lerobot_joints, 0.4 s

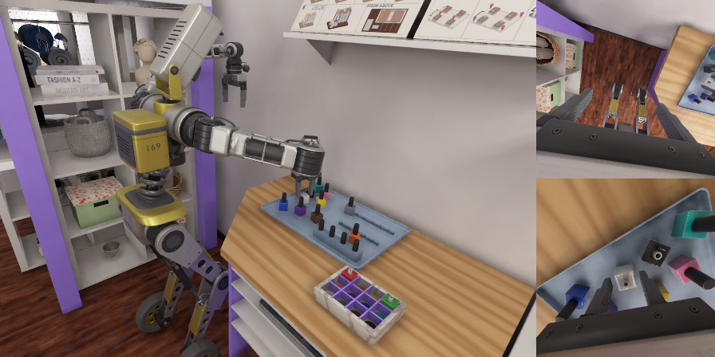R joints 79 63 -91 103 -98 81 150, 429 -305 44, 0 0 -100, 95 -32 0, 47. L joints 128 30 -98 97 -56 97 -114, 391 101 334, 0 0 -100, 0 -100 0, 110. Torso joints 378. Base. Camera -452 -981 628, 64 64 -43, 72 -69 5
{"right_j1.pos": 78.8, "right_j2.pos": 62.5, "right_j3.pos": -90.8, "right_j4.pos": 103.0, "right_j5.pos": -97.5, "right_j6.pos": 80.6, "right_j7.pos": 150.0, "right_grip.pos": 43, "left_j1.pos": 128.3, "left_j2.pos": 30.1, "left_j3.pos": -98.4, "left_j4.pos": 96.8, "left_j5.pos": -56.0, "left_j6.pos": 97.3, "left_j7.pos": -113.5, "left_grip.pos": 100, "t1.pos": 378.3, "forward.pos": 0.0, "left.pos": 0.0, "turn_left.pos": 0.0}

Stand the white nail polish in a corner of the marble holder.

{"right_j1.pos": 78.7, "right_j2.pos": 62.5, "right_j3.pos": -90.8, "right_j4.pos": 103.0, "right_j5.pos": -97.6, "right_j6.pos": 80.4, "right_j7.pos": 150.0, "right_grip.pos": 7, "left_j1.pos": 128.3, "left_j2.pos": 30.2, "left_j3.pos": -98.4, "left_j4.pos": 96.8, "left_j5.pos": -56.0, "left_j6.pos": 97.3, "left_j7.pos": -113.6, "left_grip.pos": 100, "t1.pos": 378.3, "forward.pos": -0.2, "left.pos": 0.0, "turn_left.pos": 0.0}
